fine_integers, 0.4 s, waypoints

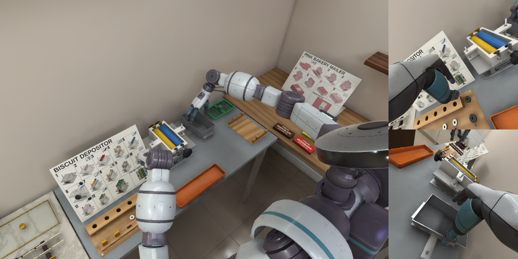R 847 -240 960, 7 -1 -100, 0 100 -1, 114, tips 21 -9 153, 34 125 155, 9 125 155. L 657 228 1028, 1 1 -100, -100 1 -1, 11, tips 21 -36 153, 23 -81 155, 8 -55 93. Base. Camera 27 564 2052, 50 -47 -73, -66 -75 4
84671,-24037,95955,-9,30746,-82,11354,2127,-924,15321,3418,12475,15481,917,12464,15475,65737,22813,102840,-22083,22204,-2,1148,2147,-3569,15296,2308,-8060,15490,820,-5454,9256,0,0,0

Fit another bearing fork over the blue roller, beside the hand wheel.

84657,-24033,95938,-10,30752,-88,11308,2139,-854,15379,3409,12444,15482,910,12488,15474,60521,36655,98586,-22116,22216,48,1111,2156,-3549,15300,2298,-8042,15485,805,-5382,9292,4,-1,1
